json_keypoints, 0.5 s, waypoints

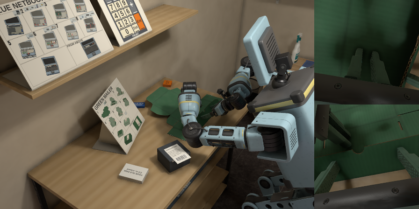R 502 -6 40, 78 4 -63, 5 -100 0, 110. L 579 45 17, 2 -20 -98, -100 -3 -2, 17. Base. Camera -165 1331 1075, 51 -66 -55, -80 -60 -2
{"right": {"points": [408.4, -10.2, 115.5, 498.7, 59.1, 40.4, 505.0, -70.4, 40.3]}, "left": {"points": [576.4, 68.6, 134.5, 560.8, 44.2, 16.6, 597.5, 45.3, 17.2]}, "base": [0.0, 0.0, 0.000]}

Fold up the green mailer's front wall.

{"right": {"points": [406.9, -10.7, 114.7, 497.2, 57.5, 38.5, 501.9, -72.3, 38.6]}, "left": {"points": [575.0, 67.3, 122.0, 558.2, 43.3, 4.1, 595.0, 44.4, 4.4]}, "base": [-0.1, 0.3, 0.000]}
